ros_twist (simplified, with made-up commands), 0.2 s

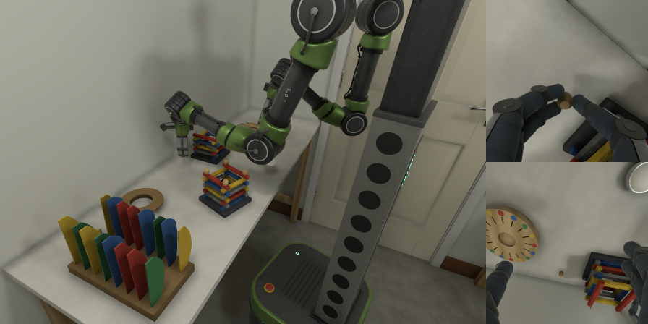R 411 -95 972, 30 0 -95, -45 88 -14, 125, tips 0 -72 145, 12 71 146, -12 70 146. L 578 229 844, 0 0 -100, 69 -73 0, 9, tips 0 14 146, 12 -12 147, -12 -13 147. Base. Camera -204 877 1381, 52 -70 -50, -78 -62 5

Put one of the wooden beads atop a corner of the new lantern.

right_twist: {linear: {x: 0.000, y: 0.000, z: 0.000}, angular: {x: 0.00, y: 0.00, z: 0.00}}
right_gripper: {position: 0.125}
right_thumb: {thumb_x: 0.000, thumb_y: 0.000, thumb_z: 0.000}
right_index: {index_x: 0.000, index_y: 0.000, index_z: 0.000}
right_middle: {middle_x: 0.000, middle_y: 0.000, middle_z: 0.000}
left_twist: {linear: {x: -0.022, y: -0.152, z: 0.224}, angular: {x: 0.00, y: -0.01, z: 0.01}}
left_gripper: {position: 0.000}
left_thumb: {thumb_x: 0.000, thumb_y: 0.000, thumb_z: 0.000}
left_index: {index_x: 0.000, index_y: 0.000, index_z: 0.000}
left_middle: {middle_x: 0.000, middle_y: 0.000, middle_z: 0.000}
cmd_vel: {linear: {x: 0.000, y: 0.000}, angular: {z: 0.00}}
